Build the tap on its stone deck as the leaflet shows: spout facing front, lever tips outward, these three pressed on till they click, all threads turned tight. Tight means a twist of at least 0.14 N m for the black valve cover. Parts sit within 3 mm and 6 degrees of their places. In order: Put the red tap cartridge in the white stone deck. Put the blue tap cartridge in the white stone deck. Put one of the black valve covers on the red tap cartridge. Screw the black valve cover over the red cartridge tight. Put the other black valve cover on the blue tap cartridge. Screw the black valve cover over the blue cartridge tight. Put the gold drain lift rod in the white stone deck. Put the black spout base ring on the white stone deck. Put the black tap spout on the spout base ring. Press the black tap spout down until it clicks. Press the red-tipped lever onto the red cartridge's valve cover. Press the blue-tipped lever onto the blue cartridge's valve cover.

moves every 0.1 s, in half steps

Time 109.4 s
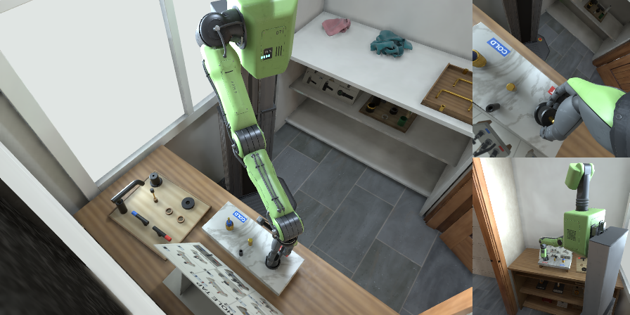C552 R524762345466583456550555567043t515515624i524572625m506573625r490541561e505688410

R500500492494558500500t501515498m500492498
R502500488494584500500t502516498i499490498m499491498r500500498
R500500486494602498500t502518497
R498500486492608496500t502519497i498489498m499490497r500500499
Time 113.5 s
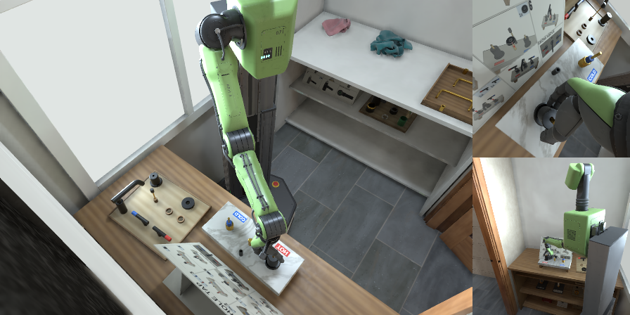C552 R522762345547585474431553550053t512508624i524576625m506576624r490543557e497694414

Rt502500500i500509500r500499505
Ri500501500r500499505
Rt501502500r500499505
R500488500m501501500r500499504
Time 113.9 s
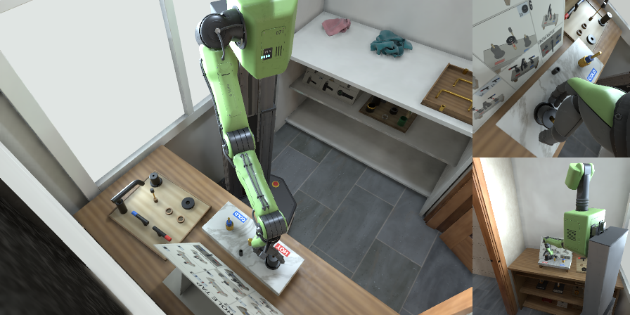C552 R522762345547585474431553550062t514508624i524585625m506583625r490541563e497694414

R500474500r500499502
R500456502
R500440500t500501500
R500430500496500498500t501508500i499496500m500497500
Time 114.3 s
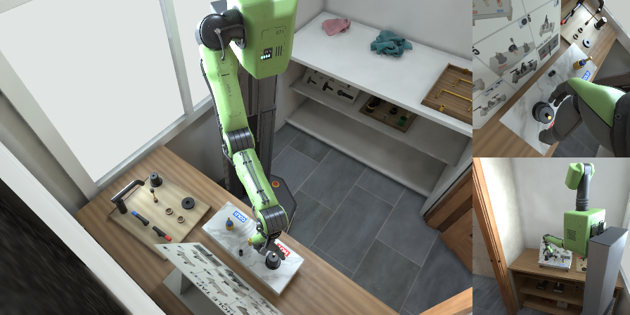C552 R522753345547585474431553549061t515509624i524584625m507584625r490540566e496695415

R500426500492500498500t500503500i500498500m500498500
R500426502492500496500t501509500i499495500m499495500r500500499
R500428502490500496500t500498500i500500501m500500501r500500501
R500444502492500498500i500501500m500501500r500500501
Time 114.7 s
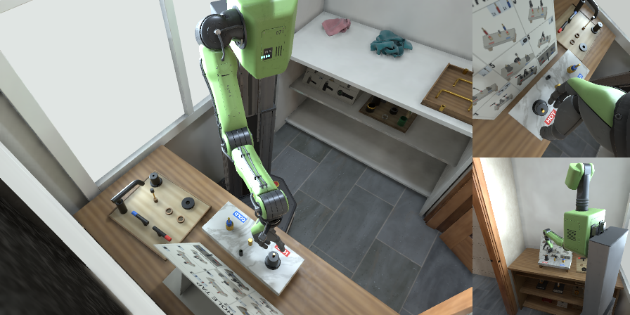C552 R522737345549581468432558546050t516516624i523580625m506580625r490540566e495697417

R500466500496500498500m500502500
R502486500
hold
hold
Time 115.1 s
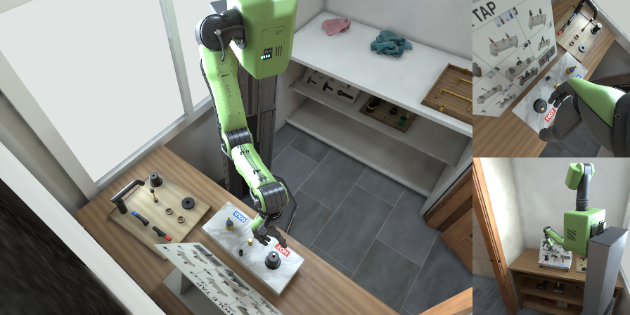C552 R522732345549581467433559544056t515511624i524582625m506582625r490540566e495697417

R500500500
B500500499
B500500491
B500500477
R498500500 B500500461
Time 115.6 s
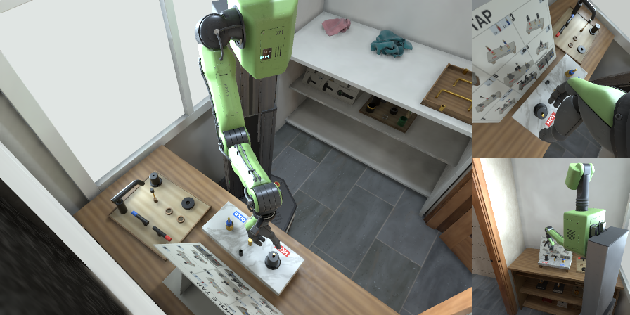C552 R518732345548581465434559547056t515511624i524582625m506582625r490540566e493697418

B500500448
B500500438
R498500502 B500500433
R498500500500502500500 B500500431
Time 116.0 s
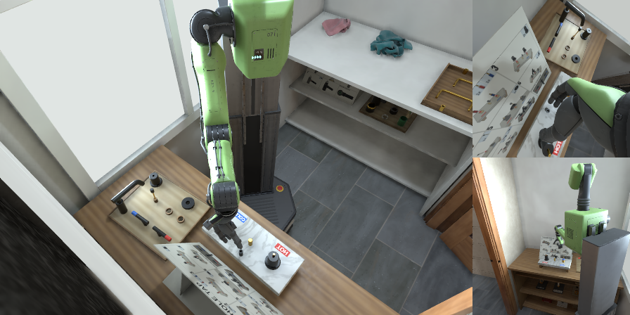C552 R490732346541581457444559558056t515511624i524582625m506582625r490540566e479697423

R500500500 B500500433
B500500439
B500500449
B500500463
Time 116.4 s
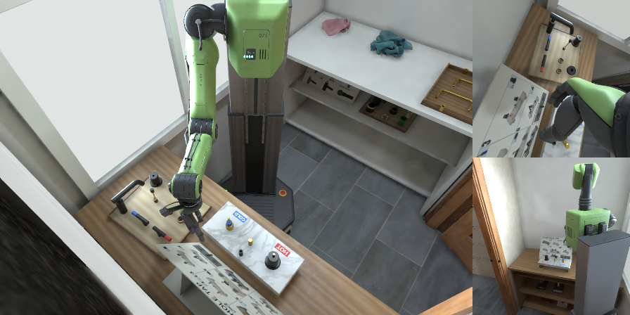C552 R460732354531581450457559568056t515511624i524582625m506582625r490540566e466697431

R502500499 B500500478
R504500498500498500500
hold
hold
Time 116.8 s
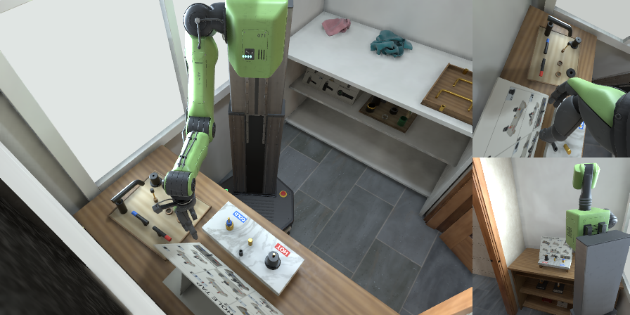C552 R457732355530581449458559569056t515511624i524582625m506582625r490540566e464697432

hold
hold
R493504512498498501500
R483508526495494504500
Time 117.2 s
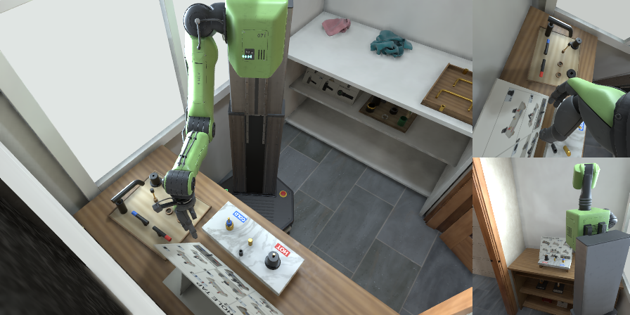C552 R456733357530580449457559568056t515511624i524582625m506582625r490540566e463697433

R470514548495488509500
R456520565497482512500
R447526579498478514500
R443528585498474519500
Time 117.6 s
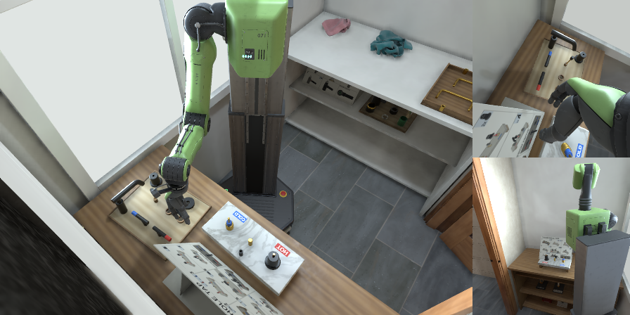C552 R446737372529582451442556559056t515511624i524582625m506582625r490540566e458705448

R441530586501472520500
R443530585505472520500
R444532582509472520500
R445532580511472519500
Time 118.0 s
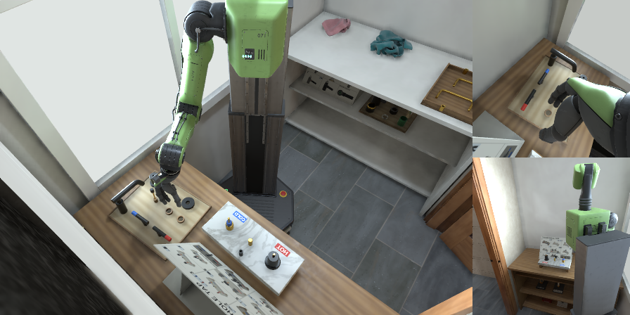C552 R434745391526588461422543546056t515511624i524582625m506582625r490540566e448709468

R446532577515472517500
R446534577521472516500
R447536574524474513500
R448538572526478512500
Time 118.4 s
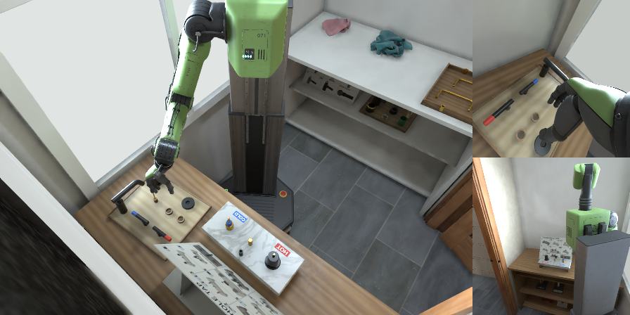C552 R423752406523595478411529535056t515511624i524582625m506582625r490540566e439707482

R448540572529480510500
R448540572530480508500
R448540572531480505500
R449540573531482505500
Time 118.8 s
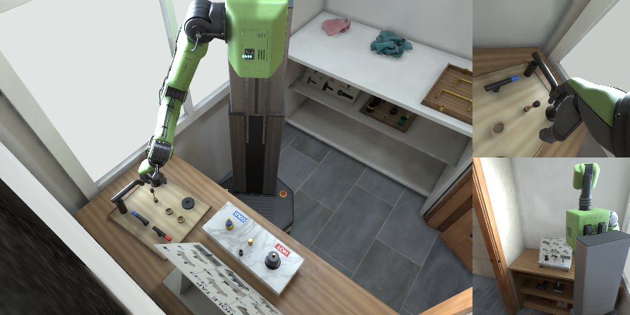C552 R410762425518598507404516524056t515511624i524582625m506582625r490540566e433704490

R450540571527482505500
R455536564523482502500
R467526547516486501500
R479516530509490500500
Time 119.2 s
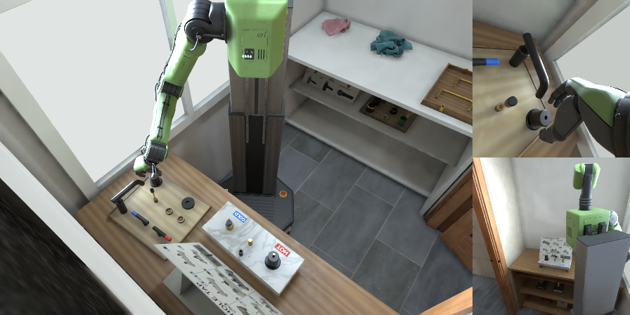C552 R402769438515596523402511515056t515511624i524582625m506582625r490540566e428702495

R489506514
R497500504
R500498500500500500500
hold
R502500499
R503506501500502500500
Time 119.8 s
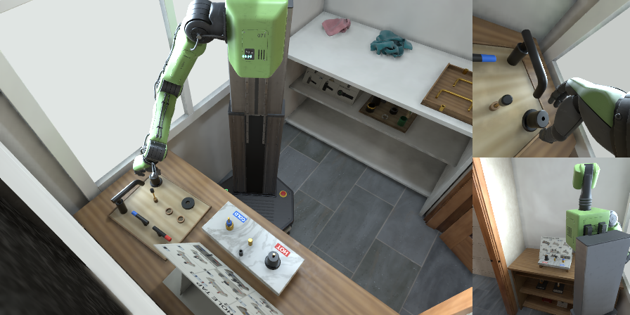C552 R401769439514596525402511513056t515511624i524582625m506582625r490540566e428701496

R504516503499504498500
R504528503499508498500
R501536502498510496500
R501532502499508498500
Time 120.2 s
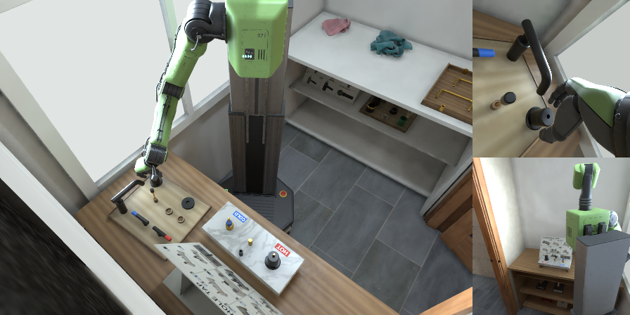C552 R401775440517596523403513519056t515511624i524582625m506582625r490540566e430702494

R501522502499506498500t500505500i500496500m500496500
R500510500t500506500i500495500m500495500
Ri500495500m500495500
R500500500t500504500i500495500m500495500
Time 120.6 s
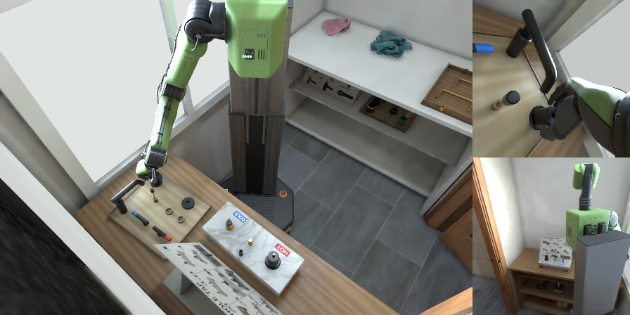C552 R402778440518596523403513521047t515516624i524578625m506578625r490540566e431703493

Rt500504500i500496500m500495500
Rt500504500i500495500m500495500
Rt500504500i500496500m500495500
Rt500504500i500496500m500495500
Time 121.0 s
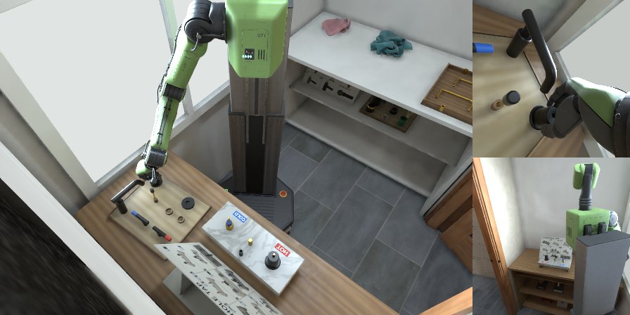C552 R402778440518596523403514521036t515521624i524572625m506571625r490540566e431703493

Rt500499500i500496500m500495500
Rt500501500i500501500m500499500
Rt500509499i500498500m500498499r500500498
Rt501517497i499495499m500495498r500500497
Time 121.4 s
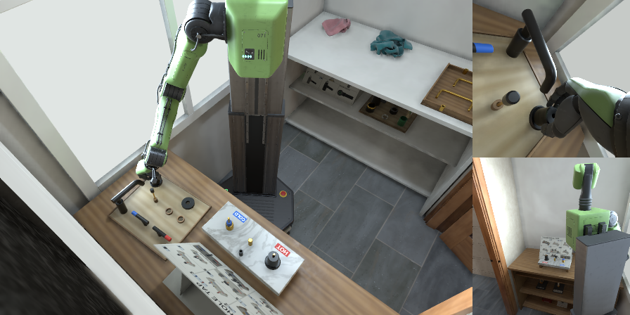C552 R402778440518596523403513521034t515522625i524570625m506570625r490540565e431703493

R500498500t501519495i499492498m500492497r500500497
R502490499500496500500t501516496r500500497
R505478496500490500500t501517496i499490498m500489497r500500497
R515458484503478496500r500500497
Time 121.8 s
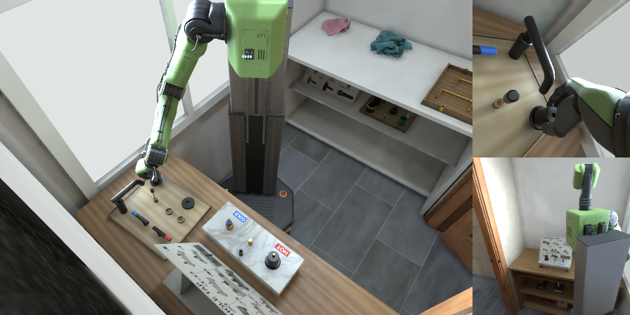C552 R402775439517596524402514515032t516523624i524570625m507570626r490540561e430703494

R525444473504464494500r500500497
R536444463500452491500
R542452458496444491500r500501497
R545460454491442491500
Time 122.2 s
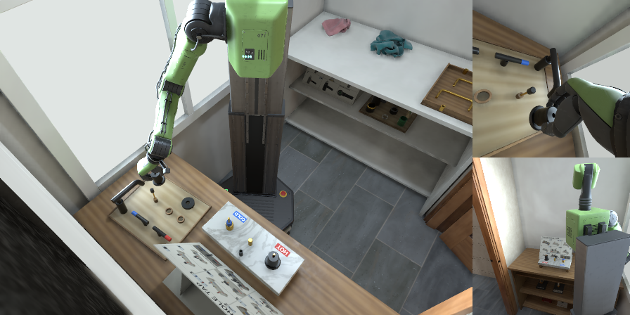C552 R408764432514595529403519483032t515523624i524569625m507569626r490541558e429702497

R546464453489442492500
R549466454488440494500i499492498r500501499
R551468453488440497500
R552466451487440500500
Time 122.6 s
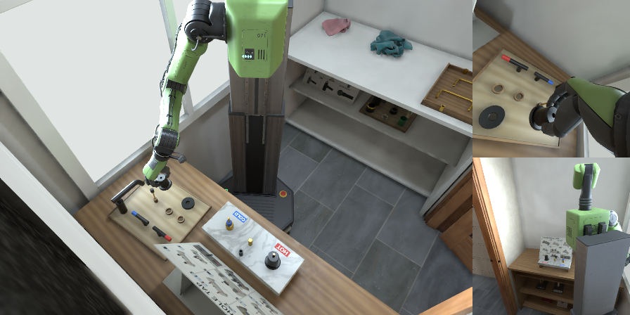C552 R420756421503597524425518436032t515523624i524569625m507569626r490542556e432702499

R555464449487440502500r499501499
R560464445488440503500
R566462438490442507500
R569460431495442507500
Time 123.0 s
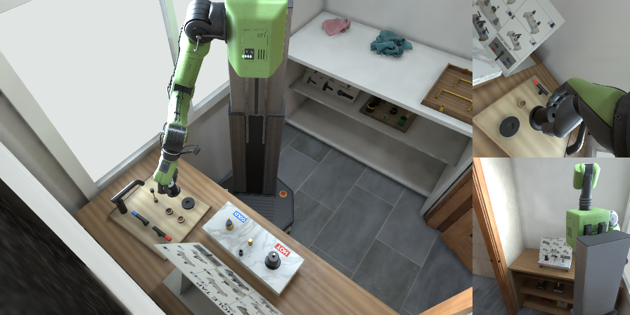C552 R430748410492598516456511411032t515523624i524569625m507569626r489543556e439706497

R574460427498444510500
R576460426502444508500
R574464427504446509500
R569468431506448508500
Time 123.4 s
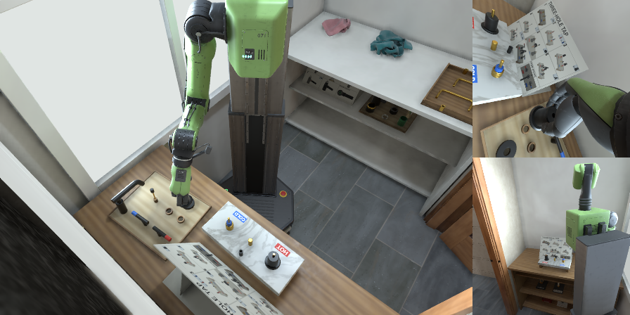C552 R447739391478597510500510401032t515523624i524569625m507569626r489543556e455712482

R564470438506450508500
R546478458503462507500
R528486475502476504500
R513494489501488502500
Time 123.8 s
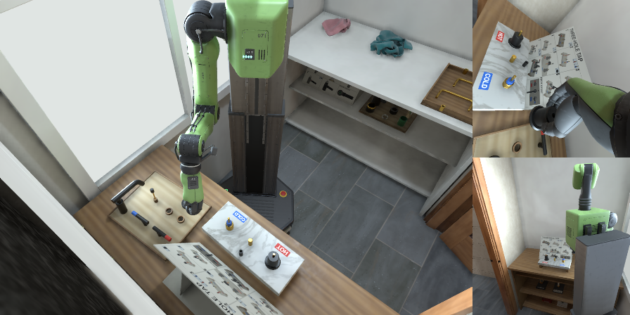C552 R455735383472596507523514404032t515523624i524569625m507569626r489543556e465712469

R504498498
hold
hold
R503500501496504497500
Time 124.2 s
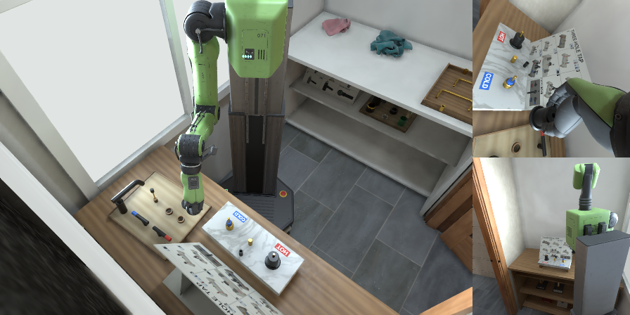C552 R456735383471596506525514404032t515523624i524569625m507569626r489543556e465712469

R501500502492506497500
R499500503495504498500
hold
R499498498
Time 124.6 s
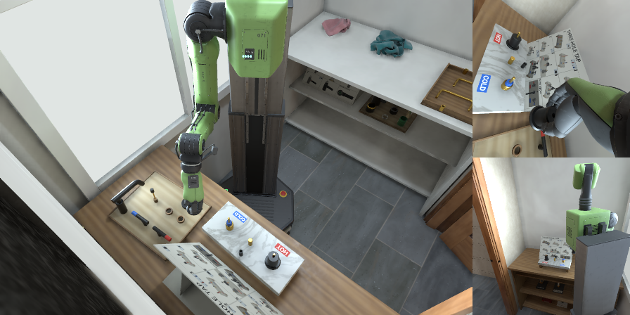C552 R456735383473596504522510403032t515523624i524569625m507569626r489543556e465712471

hold
hold
hold
B500500505
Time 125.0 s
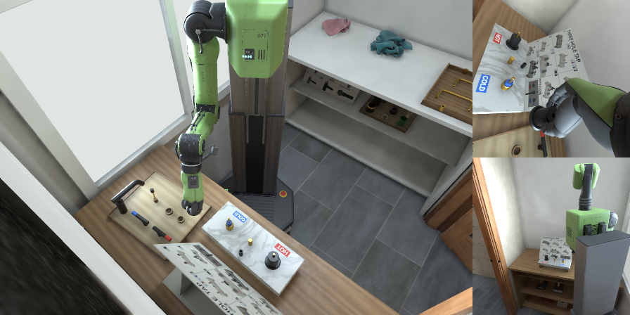C552 R456735383473596504522511403032t515523624i524569625m507569626r489543556e465712470

B500500518
R502500499 B500500537
R504500498 B500500552
B500500558
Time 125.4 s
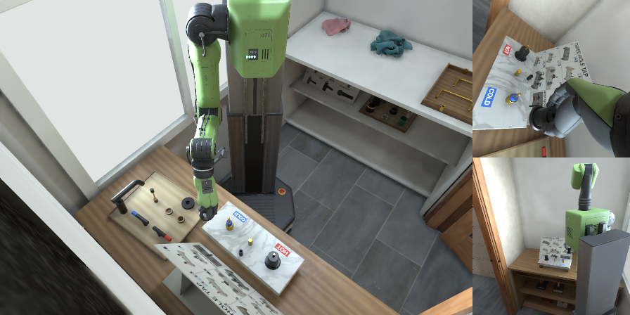C552 R470735376473596501534510406032t515523624i524569625m507569626r489543556e468712466

B500500556
B500500545
B500500528
B500500510
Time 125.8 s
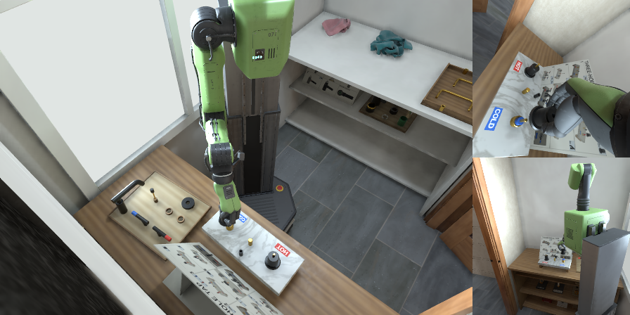C552 R485735372473596498545511411032t515523624i524569625m507569626r489543556e473712460

R498498502
hold
hold
hold
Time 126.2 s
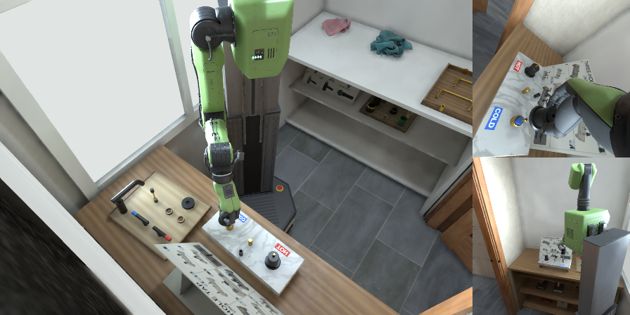C552 R484735372473596498544510411032t515523624i524569625m507569626r489543556e473712460

hold
hold
hold
R503508505498498500500
R507518513498496500500
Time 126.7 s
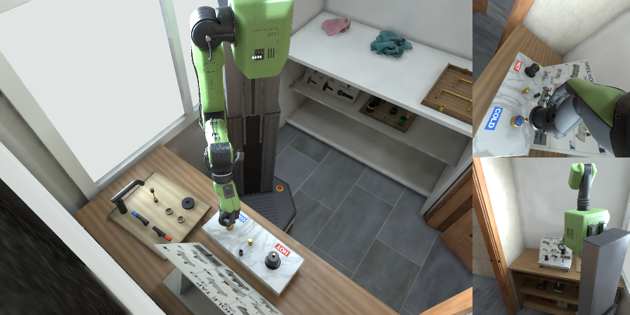C552 R484736373473596497545510411032t515523624i524569625m507569626r489543556e473712461

R508532521500494500500
R509546525500492502500
R507556515
R503558505500496500500
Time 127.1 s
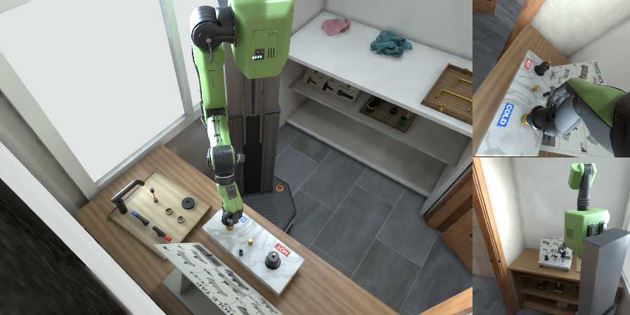C552 R486744377472596496549510413032t515523624i524569625m507569626r489543556e474713468

R500548500
R500536500
R500524500t502518496m499489496
R502516500
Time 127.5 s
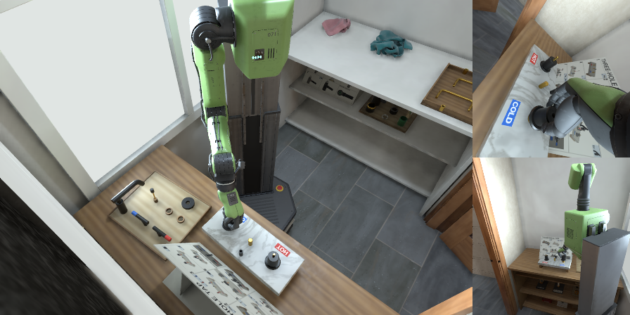C552 R486754377472596496550511414032t516523624i524569625m506569626r489543556e474713470

R502508500
R500502500
R500500500498500500500
hold
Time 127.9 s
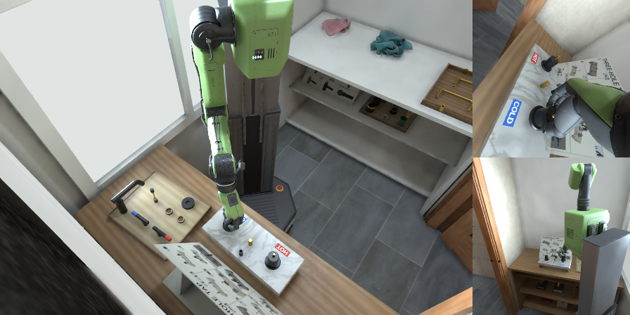C552 R486755377472596495550510414032t516523625i524569625m506569626r489543556e474713470

R500498500500500500500
hold
R500500500
R500508500t500517496m500491496
